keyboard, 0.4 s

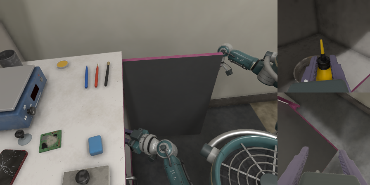R 296 771 780, -36 93 -7, 76 34 55, 58. L -141 650 416, -84 24 49, 50 0 87, 23. Camera 1238, -5 72 69, 100 7 0

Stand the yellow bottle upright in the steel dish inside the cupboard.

L> a67 f6 s2 q3 x4
